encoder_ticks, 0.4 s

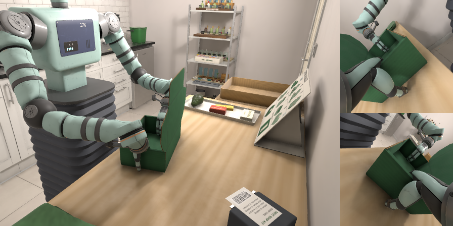R joints 36 21 -23 63 100 -101 -53, 466 -147 17, 1 0 -100, -18 98 -1, 40, tips 13 13 104, 17 65 105, 3 65 105. L joints 18 21 -25 91 81 -81 -27, 410 94 19, 2 -8 -100, -25 96 -8, 40, tips 13 -12 104, 18 -66 106, 4 -66 105. Torso joints 380. Base. Camera 855 -722 528, -40 82 -41, 89 45 2
2452,2292,1789,2768,3184,904,1446,40,13,13,104,17,65,105,3,65,105,2258,2293,1765,3084,2972,1126,1737,40,13,-12,104,18,-66,106,4,-66,105,380,0,0,2048

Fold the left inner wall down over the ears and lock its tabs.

2451,2329,1839,2802,3362,829,1479,40,12,13,104,17,64,105,3,65,105,2243,2322,1809,3174,3050,1106,1761,40,13,-13,104,18,-66,106,4,-65,104,380,0,0,2048
